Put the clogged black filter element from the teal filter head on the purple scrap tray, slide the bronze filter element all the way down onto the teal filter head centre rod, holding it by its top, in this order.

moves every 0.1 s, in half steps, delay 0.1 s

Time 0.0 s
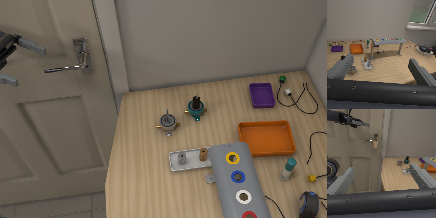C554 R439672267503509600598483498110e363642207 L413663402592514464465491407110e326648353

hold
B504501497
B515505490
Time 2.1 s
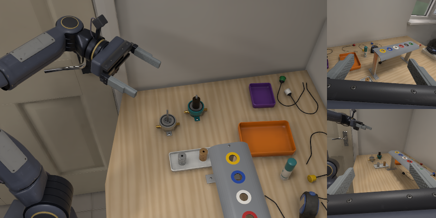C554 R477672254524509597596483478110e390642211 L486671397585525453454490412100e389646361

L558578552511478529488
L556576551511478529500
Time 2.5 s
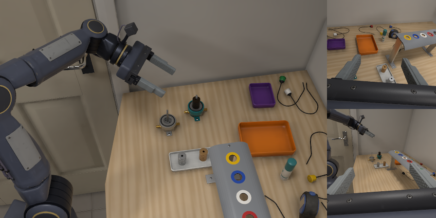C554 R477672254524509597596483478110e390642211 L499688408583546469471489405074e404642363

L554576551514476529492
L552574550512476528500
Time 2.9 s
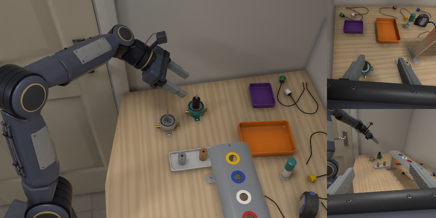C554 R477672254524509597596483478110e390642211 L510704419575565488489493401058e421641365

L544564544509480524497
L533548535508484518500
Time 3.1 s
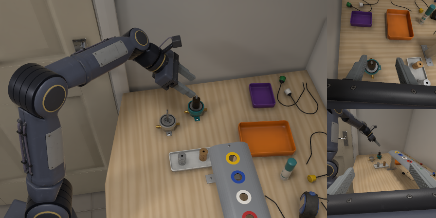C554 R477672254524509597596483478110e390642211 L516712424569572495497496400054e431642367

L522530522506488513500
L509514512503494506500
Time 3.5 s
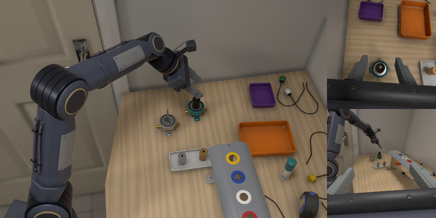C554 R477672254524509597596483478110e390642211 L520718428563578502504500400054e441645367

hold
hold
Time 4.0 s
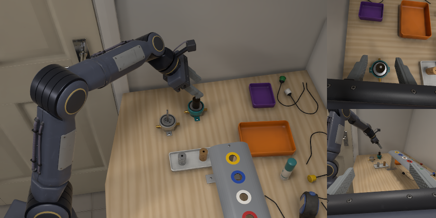C554 R477672254524509597596483478110e390642211 L520718428563578502504500400054e441645367

L497496498
hold
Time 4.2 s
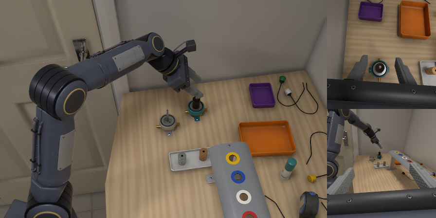C554 R477672254524509597596483478110e390642211 L520718428563578502504500400054e440645367

hold
L497516501
L497534501
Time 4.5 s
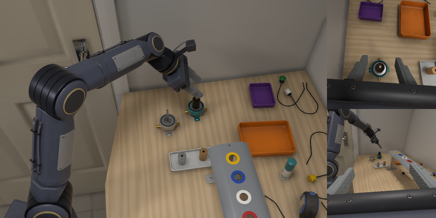C554 R477672254524509597596483478110e390642211 L520718428563578502504500400054e440645367

L498546499
L497550498500500500494
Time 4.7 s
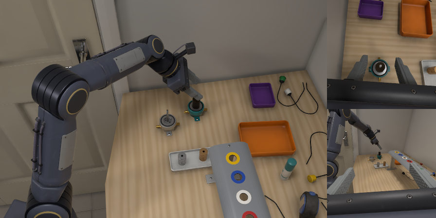C554 R477672254524509597596483478110e390642211 L520722428563578502504500400054e442645368

L496546500
L497536501500500500490
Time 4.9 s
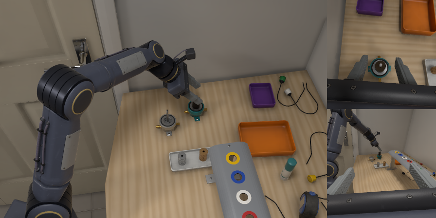C554 R477672254524509597596483478110e390642211 L520727428563578502504500400054e444646368

L498528499
L497524498
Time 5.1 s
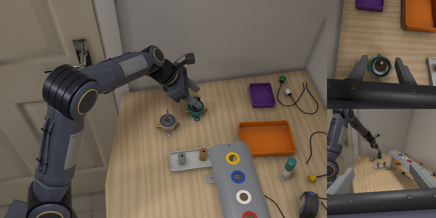C554 R477672254524509597596483478110e390642211 L520731428563578502504500400054e446647369

L496514500
hold
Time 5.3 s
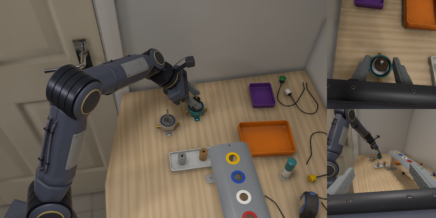C554 R477672254524509597596483478110e390642211 L520734428563578502504500400044e447648370

L498498499
L498498499500500500460
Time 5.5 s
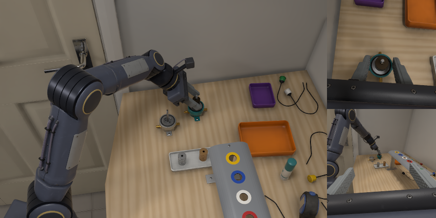C554 R477672254524509597596483478110e390642211 L520735428563578502504500400044e448648370

L498498499500500500460
L498498499500500500470
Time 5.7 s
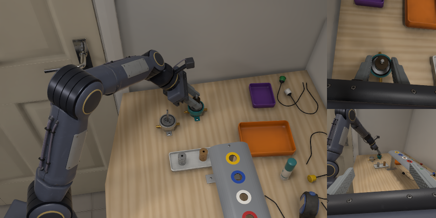C554 R477672254524509597596483478110e390642211 L520735428563578502504500400030e448648370

hold
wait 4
L498482499
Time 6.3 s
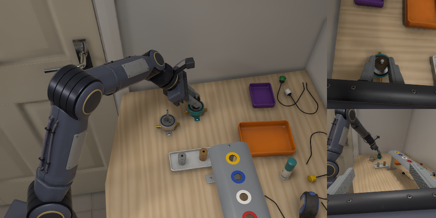C554 R477672254524509597596483478110e390642211 L520735428563578502504500400024e448648370

L498468499
L498460499
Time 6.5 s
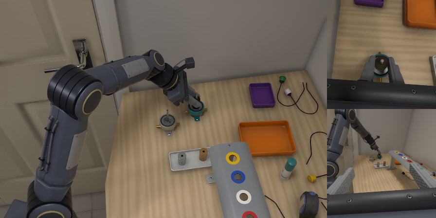C554 R477672254524509597596483478110e390642211 L520734428563578502504500400024e447648370

L498462499
L498462499
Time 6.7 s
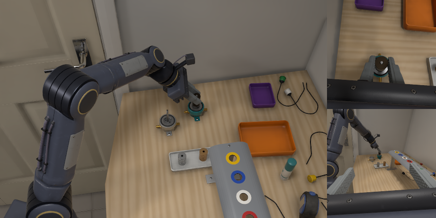C554 R477672254524509597596483478110e390642211 L520731428563578502504500400024e445647369

L498460499
L498462499
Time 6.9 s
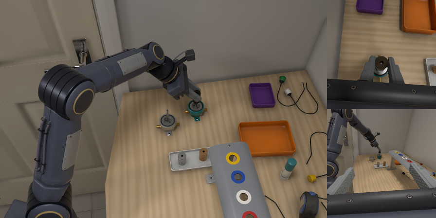C554 R477672254524509597596483478110e390642211 L520726428563578502504500400024e444646368

L498460499
L498462499
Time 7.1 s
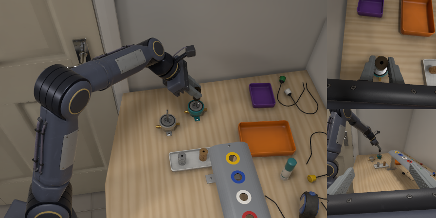C554 R477672254524509597596483478110e390642211 L520722428563578502504500400024e442645368

L500460500
L508452502500498500500
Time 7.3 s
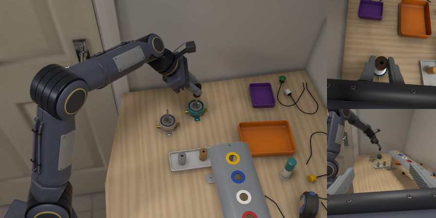C554 R477672254524509597596483478110e390642211 L520718428563578502504500400024e440645367

L524448507500496500500
L556472516500492500500
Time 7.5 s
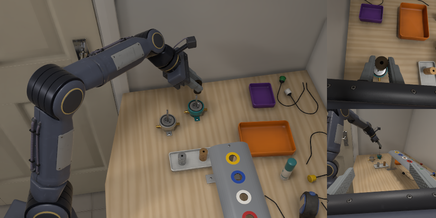C554 R477672254524509597596483478110e390642211 L521714428563578503505500400024e439644367

L587504524500486500500
L601522528501484498500
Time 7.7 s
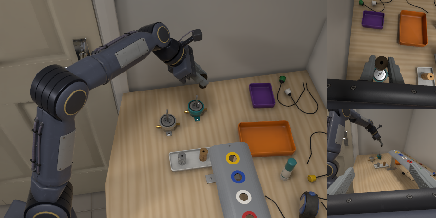C554 R477672254524509597596483478110e390642211 L526710430562578504507500400024e443645367

L601522528501484498500
L601522530501484498500
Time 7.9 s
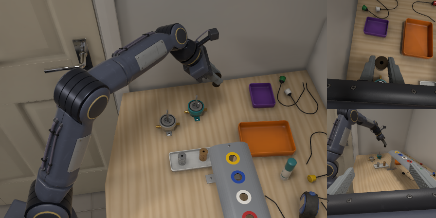C554 R477672254524509597596483478110e390642211 L538712433562578508513499401024e454650368

L602522531501484498500
L600526530501484498500
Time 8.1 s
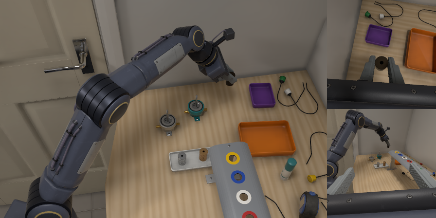C554 R477672254524509597596483478110e390642211 L549715436561578511519499402024e464656369

L599532529501484498500
L587546524502484497500
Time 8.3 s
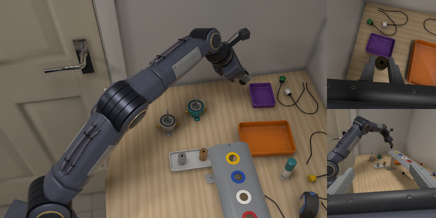C554 R477672254524509597596483478110e390642211 L560718439560579515524499403024e473665371

L567556520502488497500
L540552514501492498500
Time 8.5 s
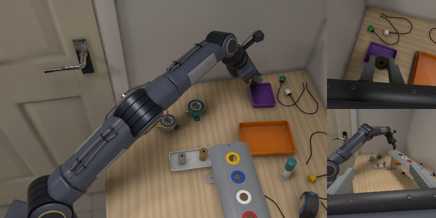C554 R477672254524509597596483478110e390642211 L570723441559578518530500404024e480675374

L517540507
L503520502
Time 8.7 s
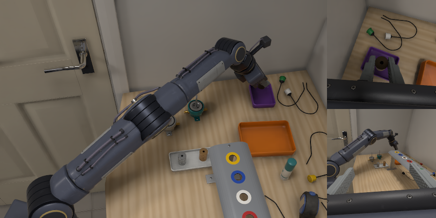C554 R477672254524509597596483478110e390642211 L575729443559578520533500405024e484683376

hold
hold
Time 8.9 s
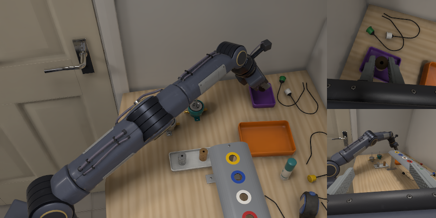C554 R477672254524509597596483478110e390642211 L576732443559578520533500406024e485684376

hold
L501514498
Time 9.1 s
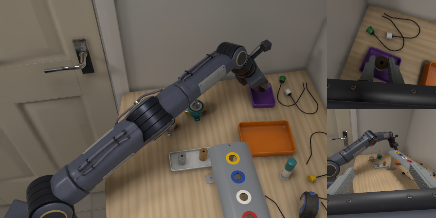C554 R477672254524509597596483478110e390642211 L576732443559578520533500406024e485684376

L505532499
L504538500
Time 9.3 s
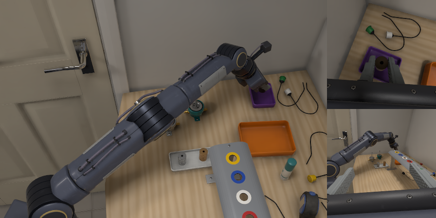C554 R477672254524509597596483478110e390642211 L576735443559578520533500406024e485684376

L500532500
L498524499
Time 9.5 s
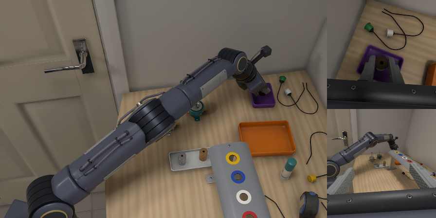C554 R477672254524509597596483478110e390642211 L577739443559578520533500406024e486686377

L499514497
hold
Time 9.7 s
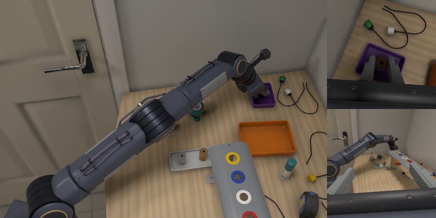C554 R477672254524509597596483478110e390642211 L577742443559578520533500406024e486687377

L498500499502500501524
hold
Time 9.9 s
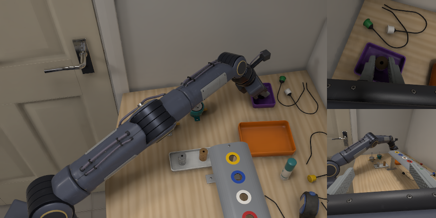C554 R477672254524509597596483478110e390642211 L577742443559578520533500406024e486687377

hold
L497496498
